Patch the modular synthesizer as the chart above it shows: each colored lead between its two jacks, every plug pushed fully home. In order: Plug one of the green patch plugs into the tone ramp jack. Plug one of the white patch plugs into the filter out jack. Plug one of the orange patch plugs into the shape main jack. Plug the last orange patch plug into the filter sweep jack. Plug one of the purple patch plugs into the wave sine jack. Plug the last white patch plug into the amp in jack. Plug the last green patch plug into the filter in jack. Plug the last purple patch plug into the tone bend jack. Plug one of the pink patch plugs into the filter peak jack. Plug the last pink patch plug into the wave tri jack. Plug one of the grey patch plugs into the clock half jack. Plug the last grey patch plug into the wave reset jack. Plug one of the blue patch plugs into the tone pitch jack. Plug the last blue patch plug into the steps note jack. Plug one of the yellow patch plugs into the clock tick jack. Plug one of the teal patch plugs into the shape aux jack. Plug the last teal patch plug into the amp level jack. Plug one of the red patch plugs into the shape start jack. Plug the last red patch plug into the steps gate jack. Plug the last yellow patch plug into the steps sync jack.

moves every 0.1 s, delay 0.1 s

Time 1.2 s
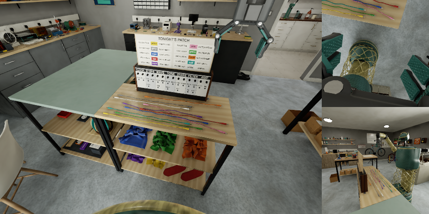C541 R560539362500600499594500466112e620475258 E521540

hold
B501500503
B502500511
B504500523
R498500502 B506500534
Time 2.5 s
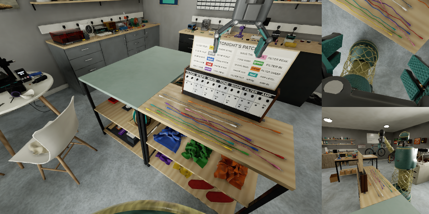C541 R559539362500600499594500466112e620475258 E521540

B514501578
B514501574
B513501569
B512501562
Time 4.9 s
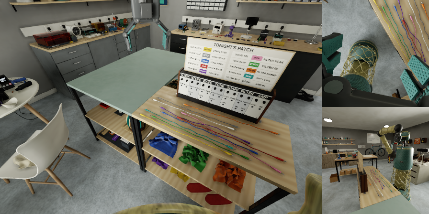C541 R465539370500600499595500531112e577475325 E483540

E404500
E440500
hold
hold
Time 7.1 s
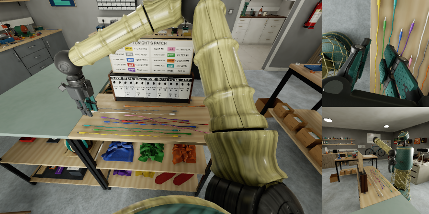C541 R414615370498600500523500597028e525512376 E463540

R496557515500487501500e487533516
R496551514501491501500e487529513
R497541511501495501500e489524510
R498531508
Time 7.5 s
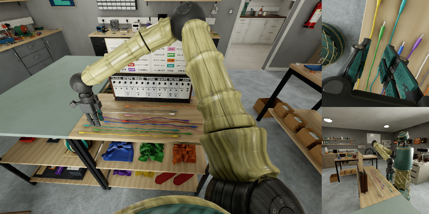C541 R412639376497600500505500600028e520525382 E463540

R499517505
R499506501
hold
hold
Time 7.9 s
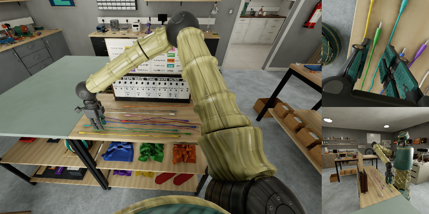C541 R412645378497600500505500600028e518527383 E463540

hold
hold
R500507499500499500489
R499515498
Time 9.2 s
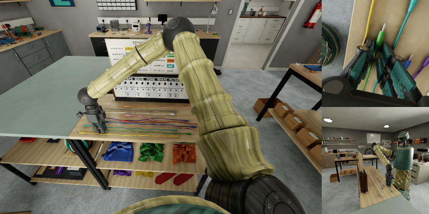C541 R412653378497600500504500600017e515531384 E463540

R500505500500500500491
R500505500500500501491
R500505502501500501491
hold
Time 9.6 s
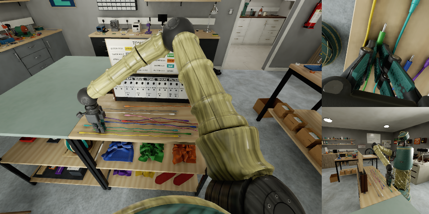C541 R412653377498600500504500600009e515531385 E463540

hold
R502496502500501501500
R505480503500502501500
R511467504500505501500e522482496
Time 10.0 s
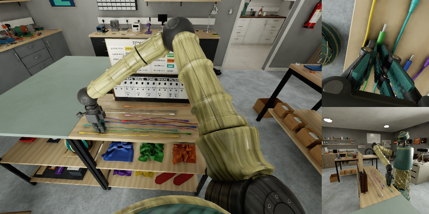C541 R413652378497600500505500600008e518529383 E463540

R517465507500510500500e527483497
R524473514500517500500e530484497
R530482520500524500500e532484496
R537491524500529501500e535488497
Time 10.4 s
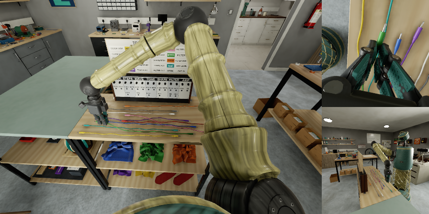C541 R421639382496600501524500597008e530521382 E463540

R542496528500532501500e536490497
R544499531500534500500e535491496
R545501532501536500500e533492495
R545502531501536500500e532492494
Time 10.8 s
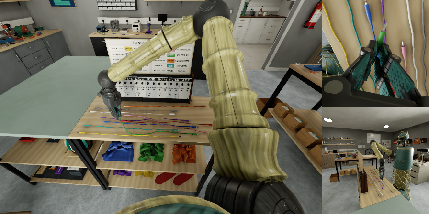C541 R439637395496600503567501574008e546518381 E463540

R545501530501535500500e530493494
R545501531501535500500e528494494
R545501532501536500500e526495493
R544502533501533499500e525497494
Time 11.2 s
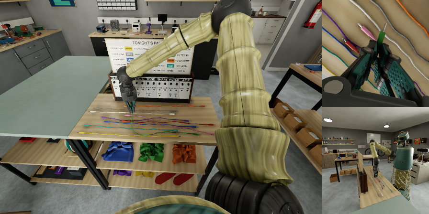C541 R458638409497600506596501530008e559516378 E463540

R543501536501526499500e524502496
R535502536501517499500e519505499
R523503532
R511503524500502500500
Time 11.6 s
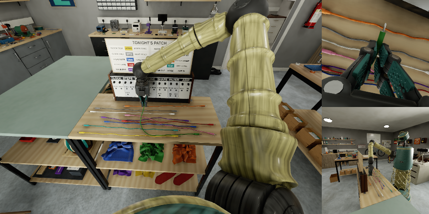C541 R474639424500600507600500496008e568518378 E463540

R503501512
hold
hold
hold
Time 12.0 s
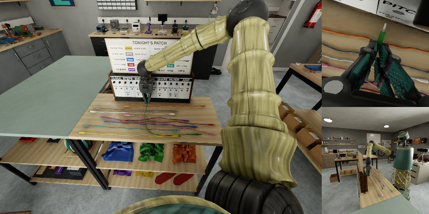C541 R476639429500600507600500495008e568519378 E463540

R499500500
hold
hold
hold
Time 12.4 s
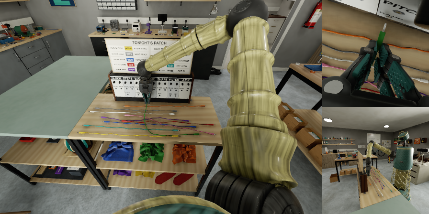C541 R476639429500600507600500496008e568519378 E463540

R499499499
R499499499
R499499499
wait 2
R501499502
R502498505
R502498506
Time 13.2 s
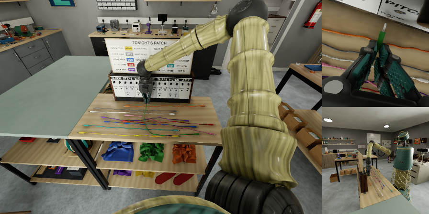C541 R476639430500600507600500496008e568519378 E463540

R501499505
R500500505
R500499506
hold
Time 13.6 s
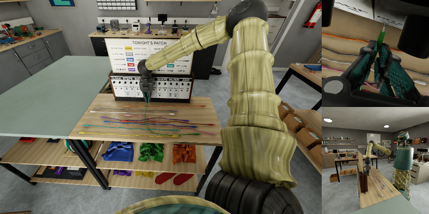C541 R477639432500600507600500496008e568519379 E463540

R500499502
hold
hold
R500499505
R500499508
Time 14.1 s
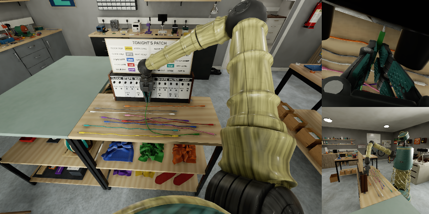C541 R477639433500600506600500496008e568520379 E463540

R500499508
R500500508
hold
hold
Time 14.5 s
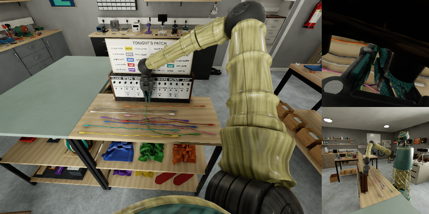C541 R477639435500600506600500496008e567520380 E463540

hold
hold
R500500504
R500500505
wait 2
R500500502502500500520
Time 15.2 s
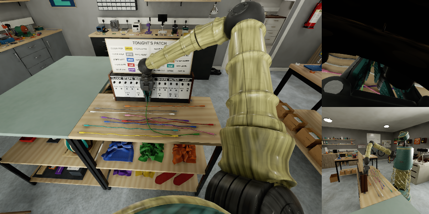C541 R477639435500600505600500496008e567520380 E463540

R500498499e502498499
R502491492e507495496
R505484486500501500500e512491492
R513484481500506500500e517489489
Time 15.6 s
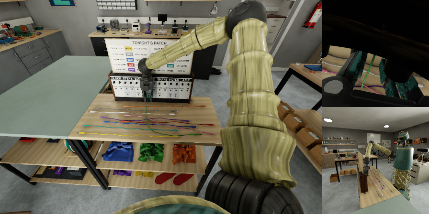C541 R478637433500600507600500495028e570518377 E463540

R521490480500513500500e520489488
R524497482499524500500e517488488
R523500484499533500500e510487489
R521502485499537500500e506486489
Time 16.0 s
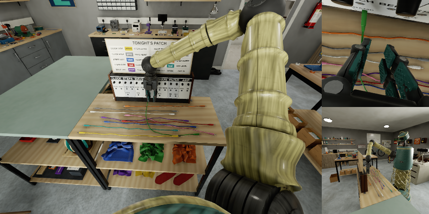C541 R486633426501600506595501469028e577513372 E463540

R521503486499538500500e505486489
R522504486498538500500e504487490
R522504487498538501500e504487489
R521505487499538501500e503486489
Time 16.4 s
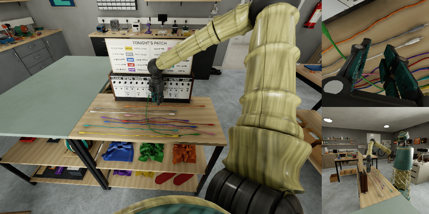C541 R496635420504600503564500423028e580507368 E463540

R521507486499538500500e502487490
R521509486500537500500e500487491
R520512487500534501500
R516516490500523501500
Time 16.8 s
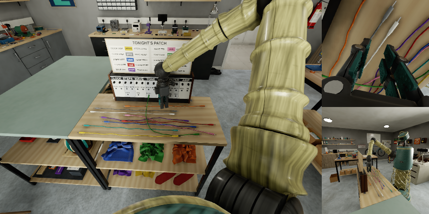C541 R505638414503600501513500401028e580502363 E463540

R511519493500512500500
R505514497
R501506499e501504503
Re503504501
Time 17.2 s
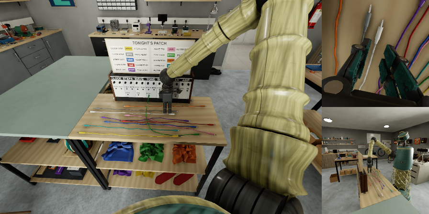C541 R510645412503600500497500400028e579502364 E463540

hold
hold
hold
R502507501500500500494
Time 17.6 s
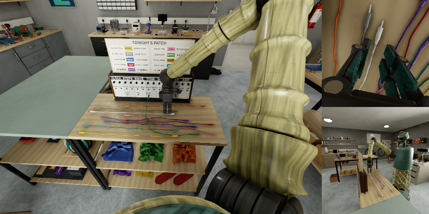C541 R509645412503600500497500400028e579502364 E463540

R504515502
R503518502
R500515501
R500510499e497506506
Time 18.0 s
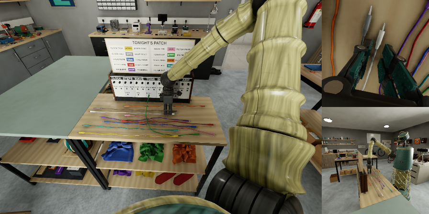C541 R511651413503600500497500400022e576505367 E463540

R500505499500500500500
R500504499
hold
hold
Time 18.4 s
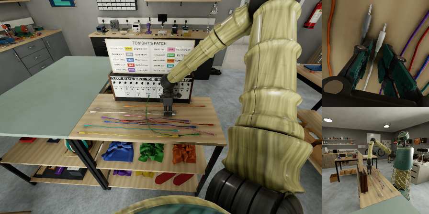C541 R510652413503600500497500400022e577506368 E463540

R500503500500500499490
R500503500500500499490
R500503500500500499480
hold
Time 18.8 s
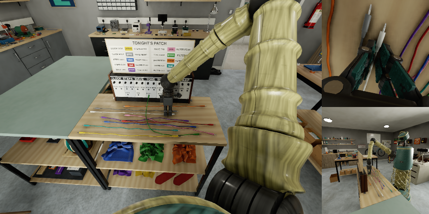C541 R511653413503600500497500400010e577506368 E463540

hold
hold
R499493500500498500500
R498476500500493500500e511492490
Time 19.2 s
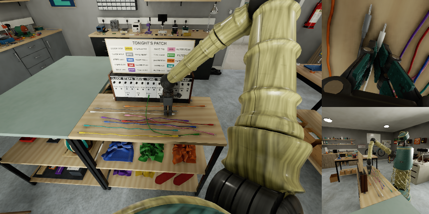C541 R511652413503600500498500400008e577506367 E463540

R498464499501484499500e520491485
R498462498501473499500e525496486
R498466500500466499500e525500489
R498469501500464499500e524503491
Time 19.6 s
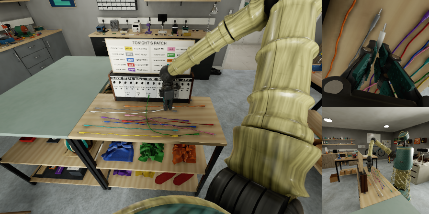C541 R510637413503600502533501406008e587503362 E463540

R500471501500465499500e524505491
R503472501500467499500e525507491
R507480503501469499500e524511494
R512494505501472499500e523514497
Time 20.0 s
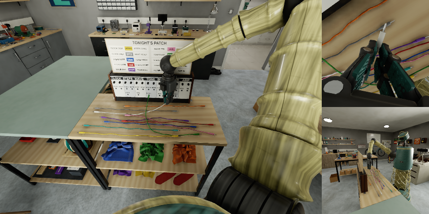C541 R511625414503600504575501433008e598506358 E463540

R516507507501471499500e523520500
R518517508501467499500e523525502
R519522510501467499500e522528504
R518524513501469499500e520529505
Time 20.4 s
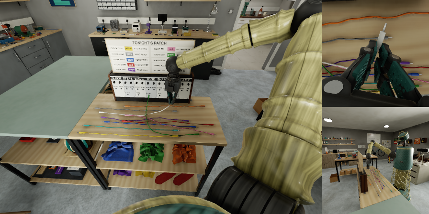C541 R519631418501600506597500474008e608517359 E463540

R515521517501477499500e513525506
R511516521501489500500
R506509518500496500500
R502503510
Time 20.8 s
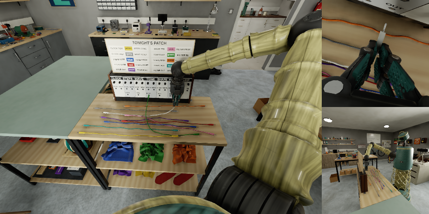C541 R524639426500600506600500496008e611525361 E463540

hold
hold
hold
hold
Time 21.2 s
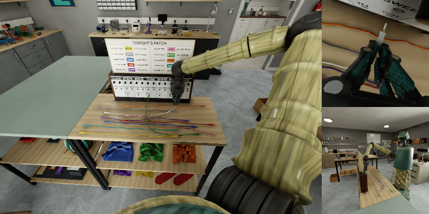C541 R524639427500600507600500496008e611525362 E463540

R500499503
R501498505
R501499506
R500499506
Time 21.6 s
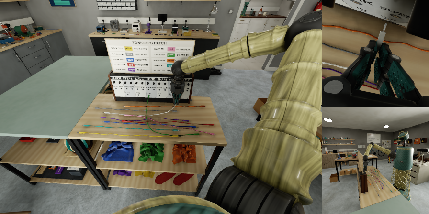C541 R524639428500600507600500496008e611525362 E463540

R500499506
R500499506
R500499504501501500500
hold
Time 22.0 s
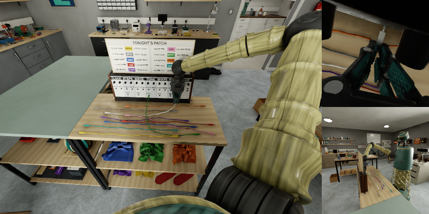C541 R524639431500600506600500496008e610525363 E463540

hold
R500499505
R500499508
R500499508
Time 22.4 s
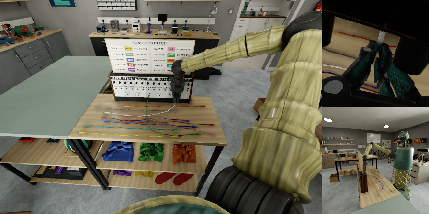C541 R524639432500600506600500495008e609525363 E463540

R500499508e500503502
hold
hold
hold
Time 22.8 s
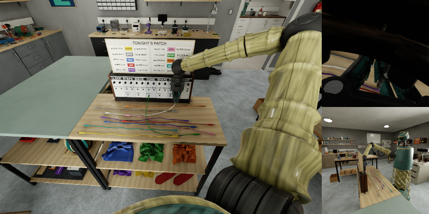C541 R524639433500600506600500495008e609526364 E463540

hold
R500500504
R500500505
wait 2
R500500503501500500520
R499497500
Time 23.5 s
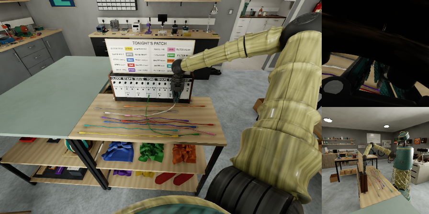C541 R524639433500600506600500495013e609526364 E463540

R496485494
R490472488500499500500e502488491
R478468487500496500500e494485495
R465474488500492499500e482485504
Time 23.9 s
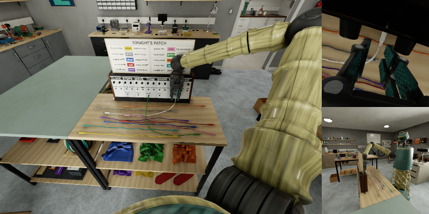C541 R519629430500600507600501498028e608521361 E463540

R451483492499482499500e469487513
R442490494499473499500e461492519
R438493495499467500500e457496521
R437494495499464500500e455498521
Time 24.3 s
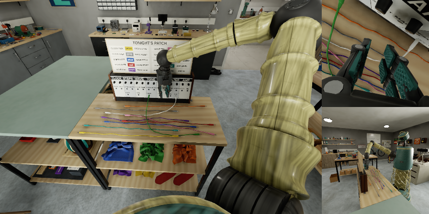C541 R497624427499600505594499533028e592517368 E463540

R437495495499463499500e454500520
R436495495499463499500e453502519
R437495495499463499500e452503518
R439495496499463499500e452504516
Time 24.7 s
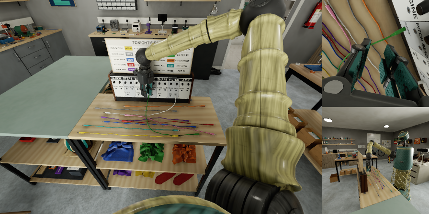C541 R470622424499600503564498577028e571517376 E463540

R444499498499466500500e455507514
R451505500500471500500e459510512
R462514504501475500500e465514512
R471523508501477500500e471518512
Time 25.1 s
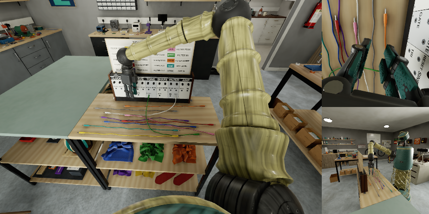C541 R449624424500600502524498597028e553520382 E463540

R482534514500480500500e477524513
R491540517500484500500e483527513
R498540517501490500500e489525511
R501533514501495500500
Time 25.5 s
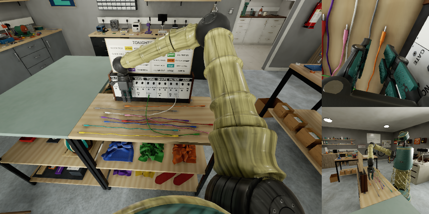C541 R443640430500600501500499600028e544530387 E463540

R501519508
R500506503
hold
hold
